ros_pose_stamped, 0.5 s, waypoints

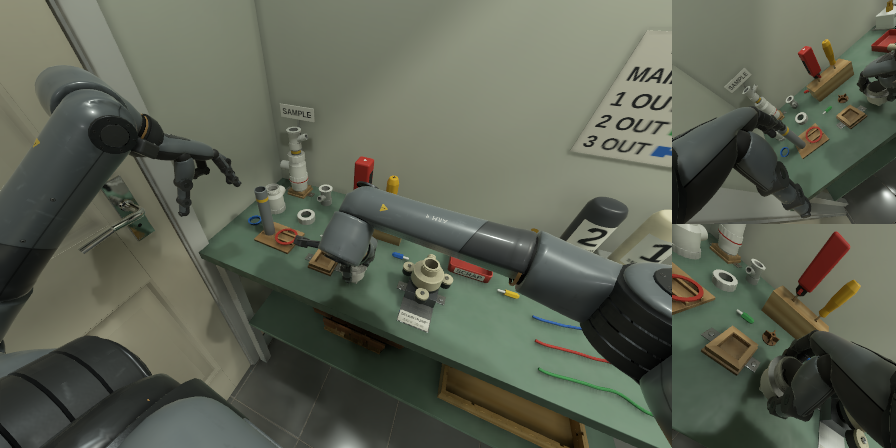R 489 197 55, 0 0 -100, 100 9 0, 49, tips 17 15 123, 27 81 124, 6 80 124, -13 40 63. L 373 467 250, 0 0 -100, -100 0 0, 96, tips 17 13 122, 29 -106 123, 6 -107 125, -13 -40 67. Base. Camera 124 41 544, 65 37 -66, 49 -87 0
right_pose: {position: {x: 0.4894, y: 0.1968, z: 0.0551}, orientation: {x: -0.676, y: -0.737, z: 0.001, w: 0.001}}
right_gripper: {position: 0.0487}
right_thumb: {thumb_x: 0.0165, thumb_y: 0.0153, thumb_z: 0.1232}
right_index: {index_x: 0.0267, index_y: 0.0809, index_z: 0.1244}
right_middle: {middle_x: 0.0056, middle_y: 0.0800, middle_z: 0.1243}
right_ring: {ring_x: -0.0132, ring_y: 0.0403, ring_z: 0.0625}
left_pose: {position: {x: 0.3730, y: 0.4671, z: 0.2500}, orientation: {x: 0.707, y: -0.707, z: 0.000, w: 0.000}}
left_gripper: {position: 0.0960}
left_thumb: {thumb_x: 0.0169, thumb_y: 0.0130, thumb_z: 0.1218}
left_index: {index_x: 0.0291, index_y: -0.1060, index_z: 0.1235}
left_middle: {middle_x: 0.0056, middle_y: -0.1070, middle_z: 0.1246}
left_ring: {ring_x: -0.0131, ring_y: -0.0400, ring_z: 0.0666}
base: {forward: 0.0000, left: 0.0000, turn_left: 0.000}

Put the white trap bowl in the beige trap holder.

right_pose: {position: {x: 0.4996, y: 0.2697, z: 0.0719}, orientation: {x: -0.664, y: -0.748, z: 0.003, w: 0.002}}
right_gripper: {position: 0.0341}
right_thumb: {thumb_x: 0.0178, thumb_y: 0.0334, thumb_z: 0.1202}
right_index: {index_x: 0.0257, index_y: 0.0701, index_z: 0.1234}
right_middle: {middle_x: 0.0056, middle_y: 0.0702, middle_z: 0.1223}
right_ring: {ring_x: -0.0132, ring_y: 0.0413, ring_z: 0.0578}
left_pose: {position: {x: 0.3729, y: 0.4672, z: 0.2500}, orientation: {x: 0.707, y: -0.707, z: 0.000, w: 0.000}}
left_thumb: {thumb_x: 0.0169, thumb_y: 0.0127, thumb_z: 0.1219}
left_ring: {ring_x: -0.0130, ring_y: -0.0400, ring_z: 0.0665}
